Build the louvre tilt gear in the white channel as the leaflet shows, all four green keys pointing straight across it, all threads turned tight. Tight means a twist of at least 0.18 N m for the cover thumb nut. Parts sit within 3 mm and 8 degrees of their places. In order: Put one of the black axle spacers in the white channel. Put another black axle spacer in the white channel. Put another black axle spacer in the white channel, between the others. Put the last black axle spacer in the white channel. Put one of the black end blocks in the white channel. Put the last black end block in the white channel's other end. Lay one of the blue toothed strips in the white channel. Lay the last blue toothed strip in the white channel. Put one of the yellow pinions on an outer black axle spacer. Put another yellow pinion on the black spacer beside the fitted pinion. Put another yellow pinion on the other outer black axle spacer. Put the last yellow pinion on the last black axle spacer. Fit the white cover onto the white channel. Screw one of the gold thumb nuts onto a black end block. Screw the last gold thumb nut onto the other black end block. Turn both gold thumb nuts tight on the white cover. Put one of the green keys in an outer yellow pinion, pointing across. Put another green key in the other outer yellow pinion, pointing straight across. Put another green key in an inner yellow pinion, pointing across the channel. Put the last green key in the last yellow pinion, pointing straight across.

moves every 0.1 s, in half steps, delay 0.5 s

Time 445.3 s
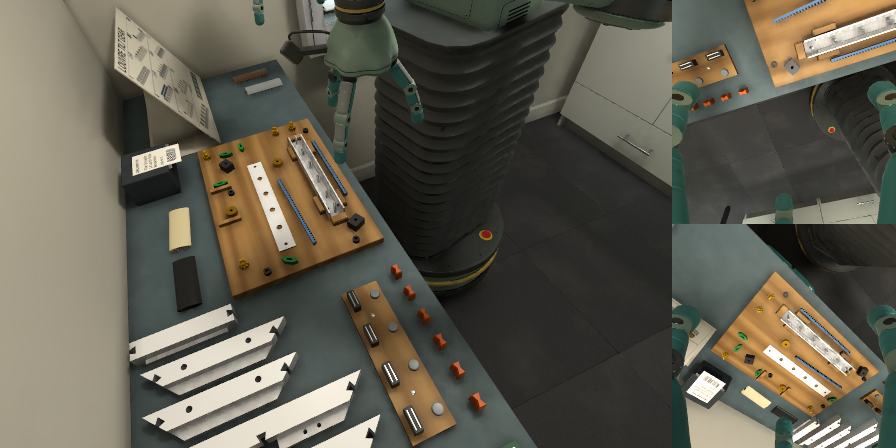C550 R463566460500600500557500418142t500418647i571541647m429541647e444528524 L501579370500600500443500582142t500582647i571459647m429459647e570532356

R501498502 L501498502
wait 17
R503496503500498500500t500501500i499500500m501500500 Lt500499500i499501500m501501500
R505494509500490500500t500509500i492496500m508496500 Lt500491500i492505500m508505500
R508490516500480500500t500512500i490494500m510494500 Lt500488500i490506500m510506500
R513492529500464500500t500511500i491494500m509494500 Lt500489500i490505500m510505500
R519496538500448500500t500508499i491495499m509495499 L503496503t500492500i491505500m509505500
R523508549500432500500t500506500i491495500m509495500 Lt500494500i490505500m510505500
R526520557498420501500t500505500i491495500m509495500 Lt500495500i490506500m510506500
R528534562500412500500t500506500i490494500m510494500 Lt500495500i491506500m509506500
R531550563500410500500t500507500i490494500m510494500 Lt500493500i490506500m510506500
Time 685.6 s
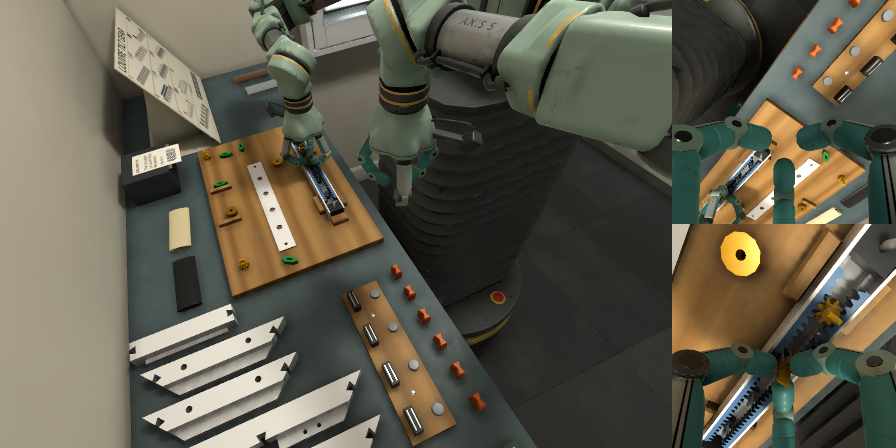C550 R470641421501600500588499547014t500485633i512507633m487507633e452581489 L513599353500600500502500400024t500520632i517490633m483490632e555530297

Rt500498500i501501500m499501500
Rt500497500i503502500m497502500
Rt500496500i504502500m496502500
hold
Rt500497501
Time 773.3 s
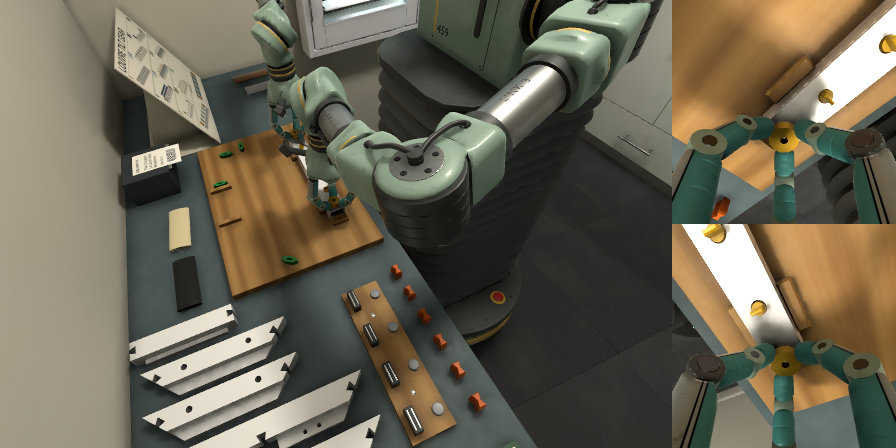C550 R459635445501600499416502554021t500482647i517509646m484509646e455560514 L485635383501600502485499599022t500519647i517491647m484491647e516568320

Rt500495499i503502500m497502500 Lt500503500i503497499
Rt500497500i501501500 Lm497498500
Rm499501500 Li500499500
hold
R502498499500486500500 L502498499500486500500
R502498499500460500500 L502498499500462500500
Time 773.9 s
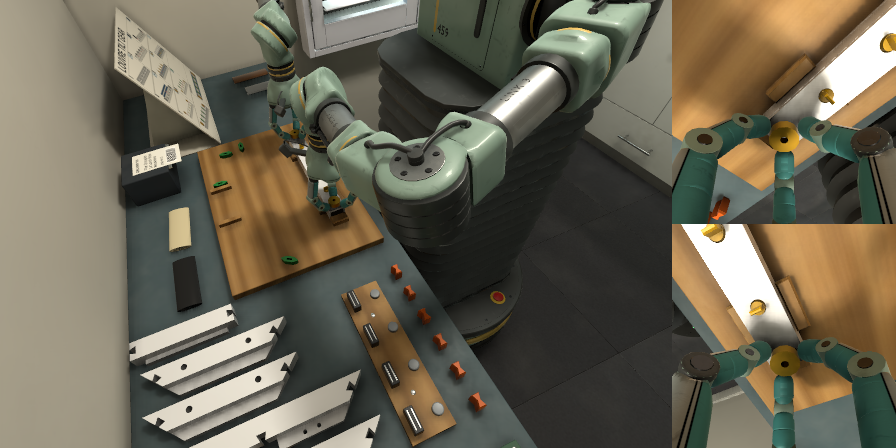C550 R459635445501600499416501554029t500478647i521511647m481511646e455560514 L485636383502600501485499599029t500523647i520489647m481490647e516568320

R502498499500426500500 L502498499500430500500
R502496499500394500500e501520497 L503498501500400500500
R502496499501370502500 L503498501500380500500
R502496499501358502500 L503496501501370502500
R502498499501354502500 L503498501500366500500
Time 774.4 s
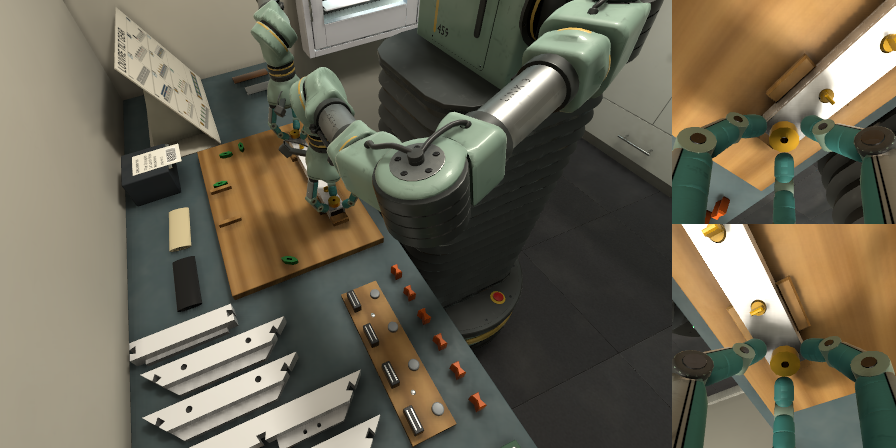C550 R459635445501600499416501554034t500475647i522512647m479512646e455560514 L485636383502600502485499599034t500525647i522487647m479488647e516568320

R504498499500354500500 L502496499500364500500
R504498499502352499500 L504498499500362500500e496478501
R502498499502352499500 L504498499500362500500
R502496499500352500500 L503498501500362500500
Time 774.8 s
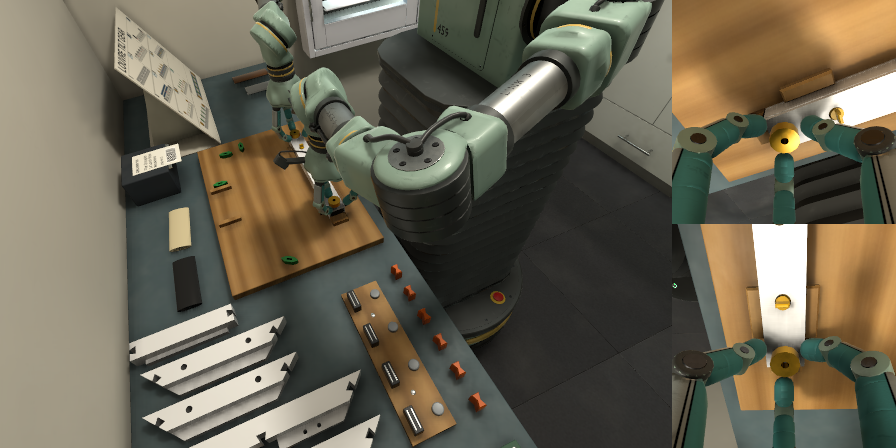C550 R459636445502600499401502516034t500475647i522512647m479513646e455562514 L485636383501600502449499586034t500525647i522487647m479488647e516565320

R502498499500352500500e504528499 L502498499500362500500
R503498501500352500500 L503496501500362500500
R503498501500352500500 L502498499500362500500
R502496499500352500500 L502496499500362500500
